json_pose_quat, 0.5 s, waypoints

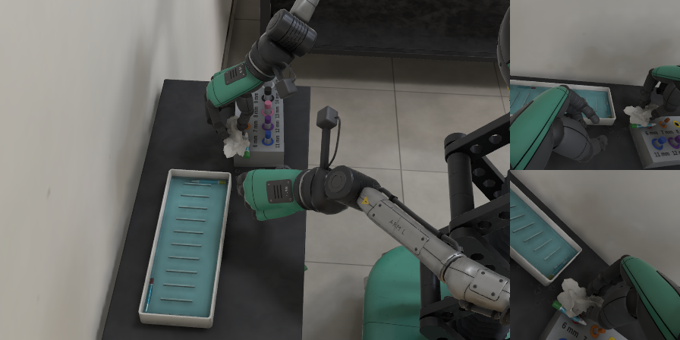R 546 33 67, 0 1 -100, 98 22 0, 8, tips 12 29 125, 24 53 126, 8 52 128, -10 43 56, -22 41 51. L 476 154 88, 21 -67 -71, -96 -30 0, 10, tips 15 -29 124, 15 -65 126, 6 -44 74, -10 -40 66, -22 -39 60. Base. Camera 385 897 960, 9 -65 -75, -99 -13 0
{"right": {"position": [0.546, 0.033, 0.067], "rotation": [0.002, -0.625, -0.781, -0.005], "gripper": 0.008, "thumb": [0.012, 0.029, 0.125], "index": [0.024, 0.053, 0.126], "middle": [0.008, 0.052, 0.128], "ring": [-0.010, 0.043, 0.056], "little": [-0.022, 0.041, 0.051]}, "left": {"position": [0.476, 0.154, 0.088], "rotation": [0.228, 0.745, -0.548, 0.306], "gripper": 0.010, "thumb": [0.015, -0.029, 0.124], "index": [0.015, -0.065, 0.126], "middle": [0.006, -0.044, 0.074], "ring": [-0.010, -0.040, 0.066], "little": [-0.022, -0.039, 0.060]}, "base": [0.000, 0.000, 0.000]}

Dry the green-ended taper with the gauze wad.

{"right": {"position": [0.535, 0.032, 0.067], "rotation": [-0.001, -0.625, -0.781, -0.002], "gripper": 0.000, "thumb": [0.016, 0.050, 0.120], "index": [0.022, 0.044, 0.123], "middle": [0.006, 0.040, 0.122], "ring": [-0.010, 0.043, 0.057], "little": [-0.021, 0.042, 0.051]}, "left": {"little": [-0.021, -0.039, 0.060]}}
